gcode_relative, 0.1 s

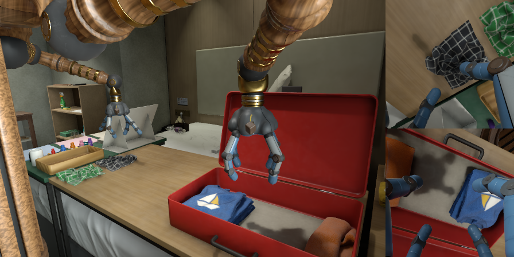R 418 -476 226, 0 -1 -100, 37 93 -1, 118, tips 0 -73 179, 65 0 179, 0 65 179, -65 0 179. L 570 395 177, 0 0 -100, -98 -19 0, 54, tips 0 37 179, 146 0 157, 0 -37 179, -146 0 157. Base. Camera -184 -768 502, 75 63 -23, 64 -77 -4

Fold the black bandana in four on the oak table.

T1 G91 G1 X-0.2 Y19.9 Z0.7 A-0.1 B0.0 C-0.5 S97.8
T1 M100 (thumb) 0.0 4.4 0.0
T1 M100 (index) -3.6 0.0 0.0
T1 M100 (middle) 0.0 -3.6 0.0
T1 M100 (ring) 3.6 0.0 0.0
T2 G91 G1 X4.4 Y-0.1 Z-0.5 A0.1 B0.1 C1.3 S54.2
